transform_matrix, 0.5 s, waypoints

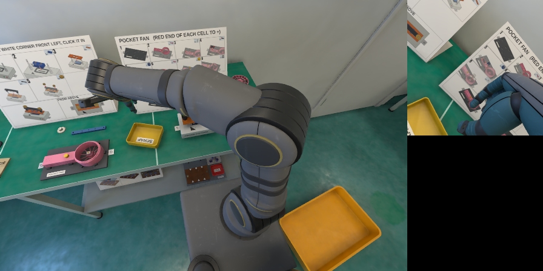R 425 271 187, 1 0 -100, 100 -7 1, 13, tips 12 21 105, 13 58 105, 6 36 63. Base. Camera 7 143 600, 52 -13 -84, -23 -97 0
matrix: 0.069 0.998 0.007 0.425 0.998 -0.069 0.004 0.271 0.004 0.007 -1.000 0.187; gripper: 0.013; thumb: 0.012 0.021 0.105; index: 0.013 0.058 0.105; middle: 0.006 0.036 0.063
base: 0.000 0.000 0.000

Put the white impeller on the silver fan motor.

matrix: 0.118 0.993 0.002 0.465 0.993 -0.118 0.000 0.065 0.000 0.002 -1.000 0.195; index: 0.012 0.058 0.105
